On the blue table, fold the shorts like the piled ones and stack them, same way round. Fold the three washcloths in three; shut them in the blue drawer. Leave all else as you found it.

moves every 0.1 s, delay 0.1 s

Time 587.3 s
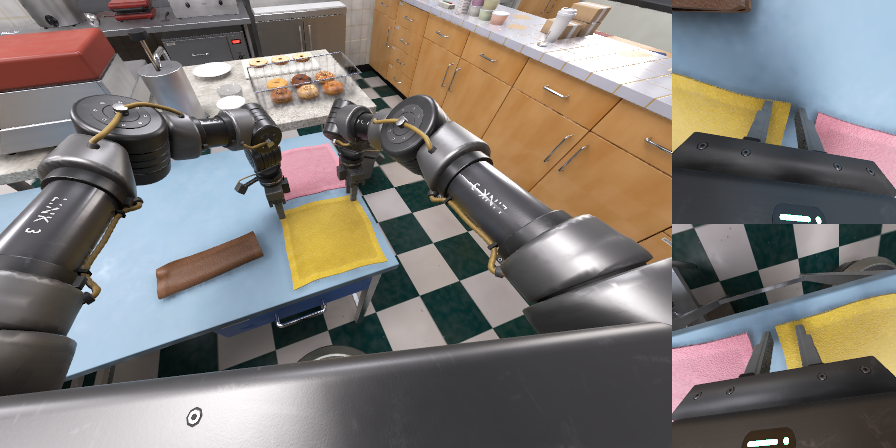C554 R514644383503599490532490406032e536554333 L457644364503599490468511594033e423550324 E494554

R501503500 L500503500
hold
R500500500 L500500500
hold
hold
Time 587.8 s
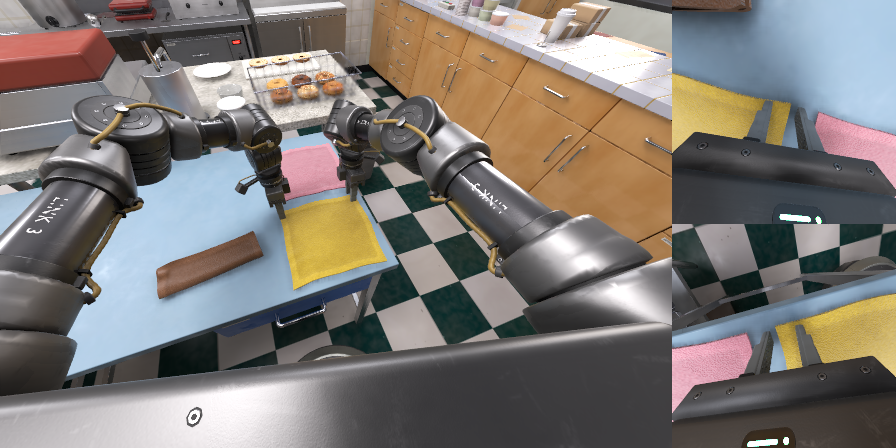C554 R514644383503599490532490406032e536554333 L457644364503599490468511594032e423550324 E494554

hold
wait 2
R502503499503500501500 L500501500503500501500
R501502499505500501496 L500502500505500502496
R501502499505500501500 L500502499505500502500
R500501499502500501492 L501501498502500501492
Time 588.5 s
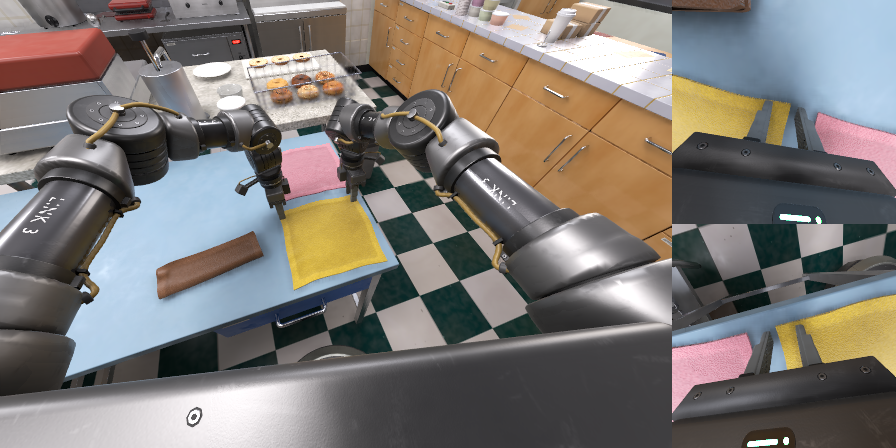C554 R515644383502600494532494405031e542552336 L457644364502600494468506594033e421550324 E494554

R500501499 L501501498
R500502499500500500496 L501502498500500500489
R501502498 L501501498
R501502497500500500496 L501501497500500500485
R501502497
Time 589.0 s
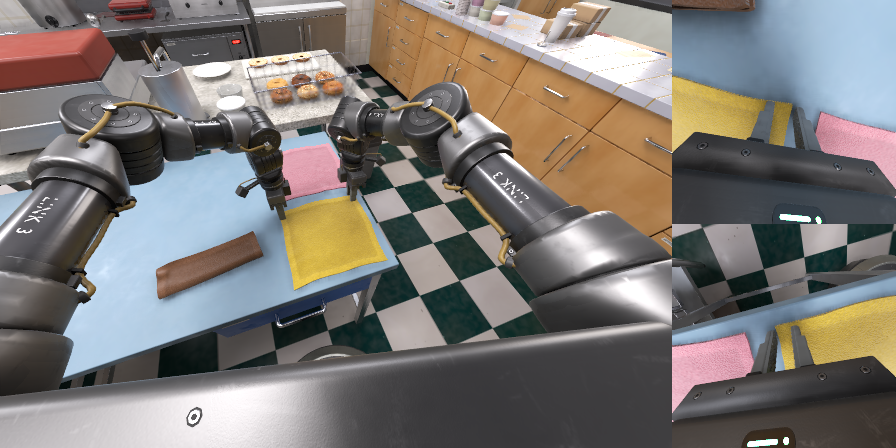C554 R515644383502600495532495405018e544551336 L457644363501600495468505594018e421549324 E494554

R501502498500500500495 L500502498500500500495
R501501498
R501502498500500500496 L500501498500500500497
R501502498 L501501497
R502502498500500500497 L501502497499500500497
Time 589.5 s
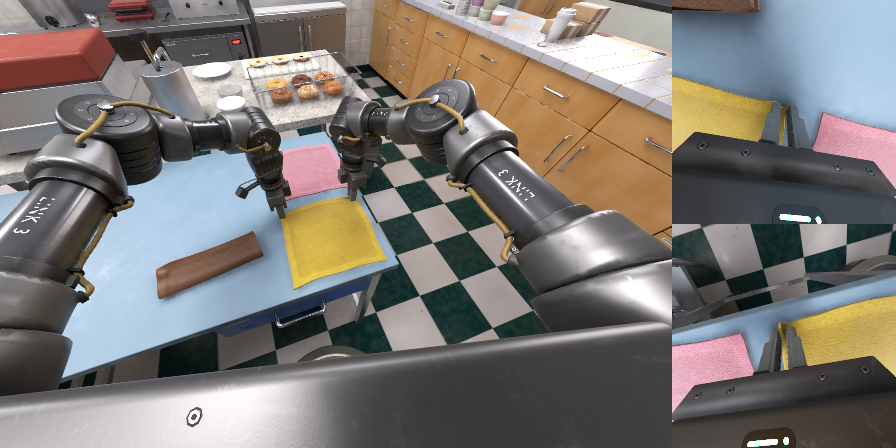C554 R515644381501600495532495405010e546550336 L457644362501600495468505594011e420549324 E494554

L501502497
R502502498500500500503 L501502498500500500503
hold
L500501499
hold
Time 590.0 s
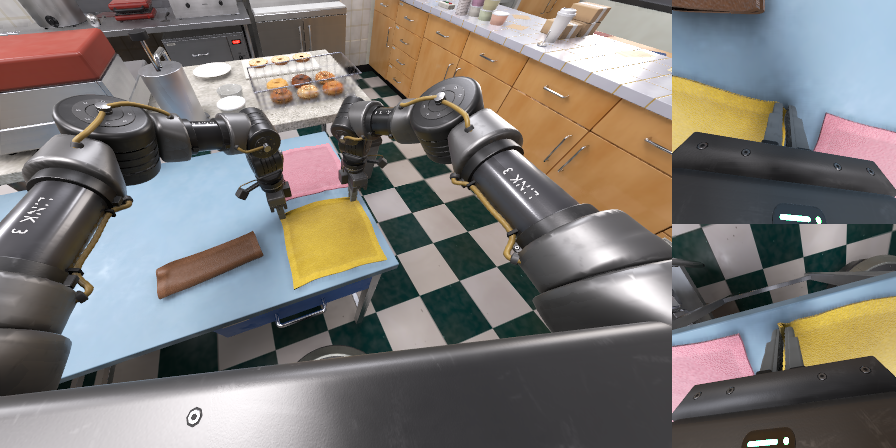C554 R515644381501600496532495405007e548549337 L458644361502600496467505594007e419549323 E494554

R500502499500500500497 L500502499499500500497
hold
hold
R500502500500500500504 L500501500500501500504
R500502500500500500495 L500501500500501500495
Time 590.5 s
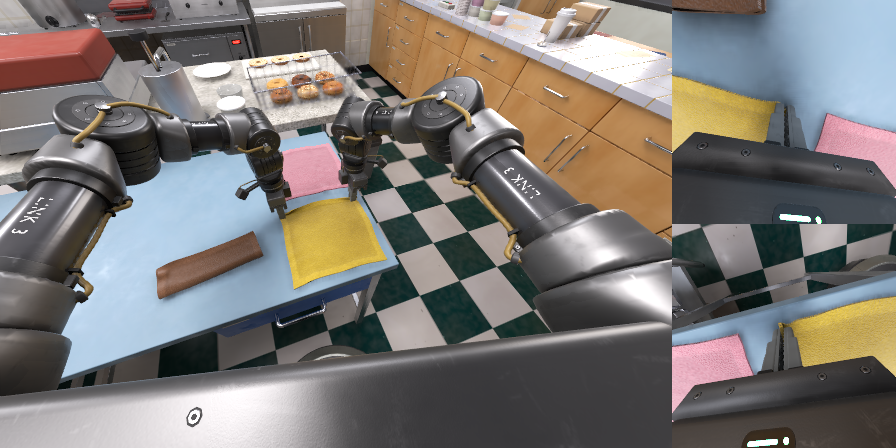C554 R515644381501600496532496405003e548549337 L458644361502600495467505594003e419549323 E494554

hold
hold
hold
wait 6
R501494498501500500500 L500494498501500501500
R501487497502500500500 L501487496503499501500
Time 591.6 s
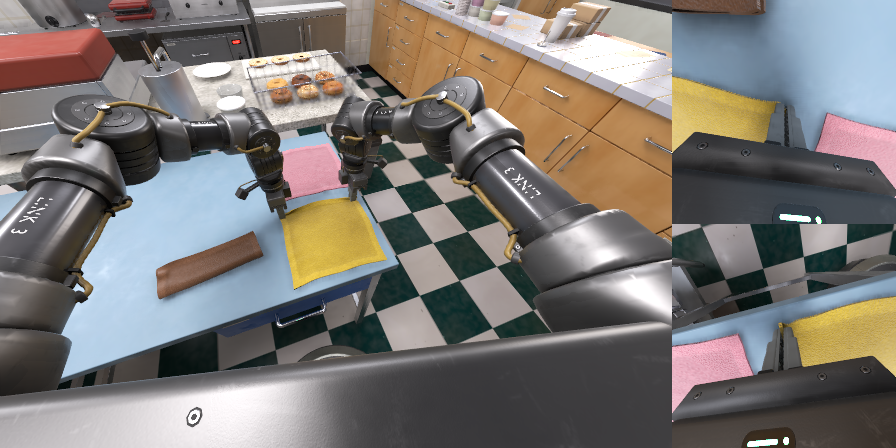C554 R515644380501600496532496405002e549549337 L458644361502600495468505595003e419549323 E494554

R502482496503500500500 L501482495504499502500
R502481494503500501500 L502481494504500502500
R502482493504500501500 L502482494504500501500
R502484492504500502500 L503484492504500501500
R503485490505500502500 L503485491504500502500e494481497
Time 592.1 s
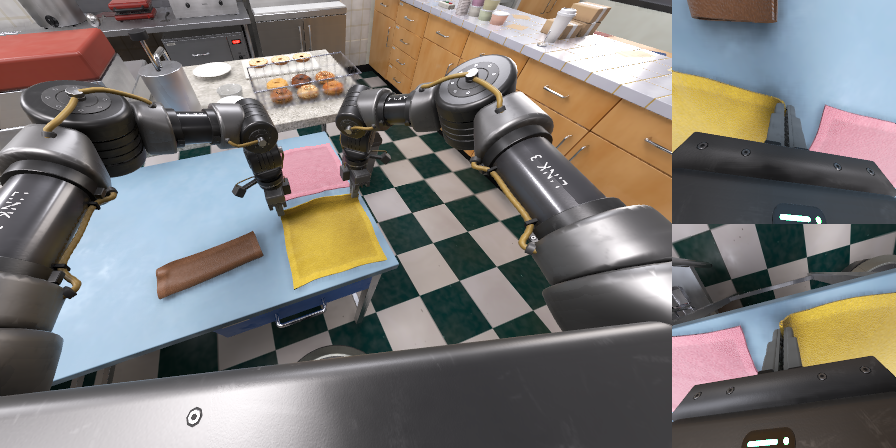C554 R516636378500600501532501405002e558541338 L458636359499600502467498594003e414543322 E494554

R504486489505500502500 L503486489504500502500e498476497
R504487487505500502500 L504488487505500502500
R504490486504500502500 L505490485505500502500
R504493485505500502500 L505493485506500502500
R505495485506500502500 L505494485506500502500
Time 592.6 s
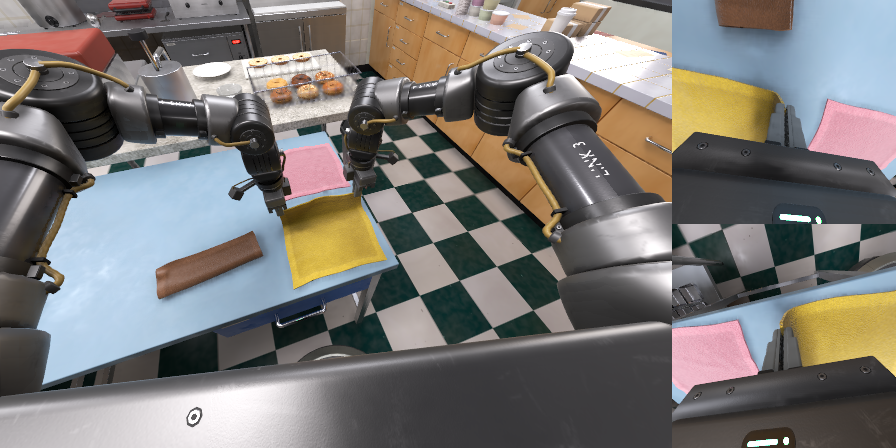C554 R518629372497600509532510406002e569536337 L460629353496599510468490594002e414535321 E494554

R506495483507500502500 L505496484507500502500
R507496482507500503500 L506496482507500502500
R506497482508500503500 L507497481508500503500
R506499483508500503500 L506498482508500503500e513488501
R505501483508500502500 L506501484508500503500e519486502
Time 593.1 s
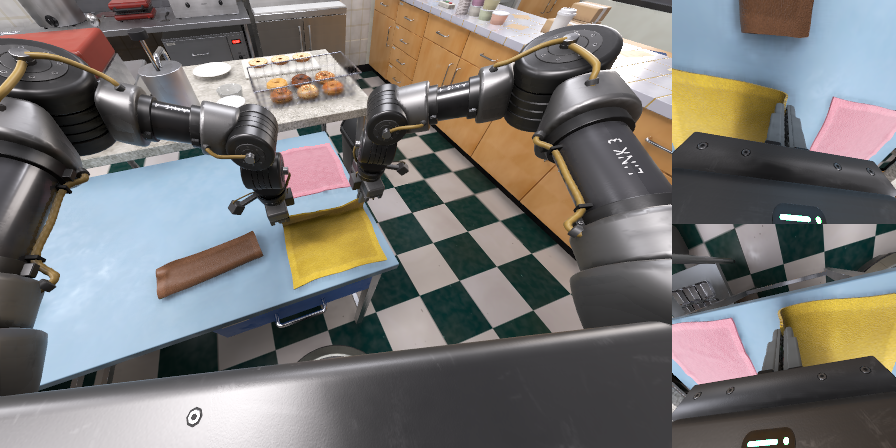C554 R521627364493597522531523408002e580534336 L463627344492597522468477592002e416532321 E494554

R505504484508500503500 L505504485508500503500e521488502
R505507484508500503500 L505507484508500503500e523499504
R505510485508500503500 L505509484508500503500e528498503
R504510486509500503500 L504510486508500503500e532497503
R504512487509500503500 L504512487508500503500e534500503
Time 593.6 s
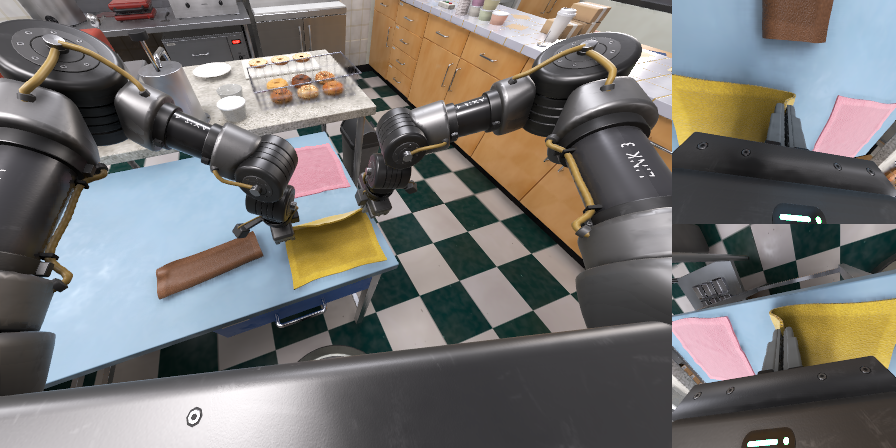C554 R523630356488593534530536412002e585537336 L466630337488593535470463588002e429530322 E494554

R504512489507500502500 L503512489507500502500e529506503
R503513490505500501500 L503513489505500502500
R502513491504500501500 L503513491504500502500
R502514492504500501500 L503514492504500501500
R503514492504500501500 L503514492504500501500
